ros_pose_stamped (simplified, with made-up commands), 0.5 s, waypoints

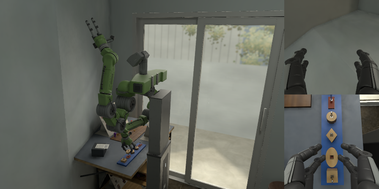R 172 -47 89, -2 -39 -92, -100 5 0, 49, tips 18 -33 146, 18 32 147, -18 24 150, -18 -23 150. L 262 287 1096, 66 -31 68, 26 -76 -60, 126, tips 18 74 147, 18 -74 147, -18 -74 147, -18 74 147. Base. Camera -584 1520 1099, 36 -89 -28, -92 -38 2
right_pose: {position: {x: 0.1721, y: -0.0474, z: 0.0886}, orientation: {x: 0.674, y: -0.711, z: 0.138, w: 0.143}}
right_gripper: {position: 0.0487}
right_thumb: {thumb_x: 0.0184, thumb_y: -0.0325, thumb_z: 0.1463}
right_index: {index_x: 0.0184, index_y: 0.0322, index_z: 0.1467}
right_middle: {middle_x: -0.0184, middle_y: 0.0236, middle_z: 0.1497}
right_ring: {ring_x: -0.0184, ring_y: -0.0234, ring_z: 0.1497}
left_pose: {position: {x: 0.2618, y: 0.2872, z: 1.0961}, orientation: {x: -0.306, y: 0.257, z: -0.886, w: 0.235}}
left_gripper: {position: 0.1261}
left_thumb: {thumb_x: 0.0184, thumb_y: 0.0740, thumb_z: 0.1466}
left_index: {index_x: 0.0184, index_y: -0.0739, index_z: 0.1466}
left_middle: {middle_x: -0.0184, middle_y: -0.0739, middle_z: 0.1466}
left_ring: {ring_x: -0.0184, ring_y: 0.0740, ring_z: 0.1466}
base: {forward: 0.0000, left: 0.0000, turn_left: 0.000}

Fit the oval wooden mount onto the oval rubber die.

right_pose: {position: {x: 0.1726, y: -0.0474, z: 0.0766}, orientation: {x: 0.674, y: -0.711, z: 0.138, w: 0.143}}
right_gripper: {position: 0.0491}
right_index: {index_x: 0.0184, index_y: 0.0329, index_z: 0.1469}
right_middle: {middle_x: -0.0184, middle_y: 0.0110, middle_z: 0.1466}
right_ring: {ring_x: -0.0184, ring_y: -0.0108, ring_z: 0.1466}
left_pose: {position: {x: 0.2618, y: 0.2871, z: 1.0962}, orientation: {x: -0.306, y: 0.257, z: -0.886, w: 0.235}}
left_index: {index_x: 0.0184, index_y: -0.0741, index_z: 0.1465}
left_middle: {middle_x: -0.0184, middle_y: -0.0741, middle_z: 0.1465}
left_ring: {ring_x: -0.0184, ring_y: 0.0741, ring_z: 0.1465}
base: {forward: 0.0001, left: 0.0000, turn_left: 0.000}
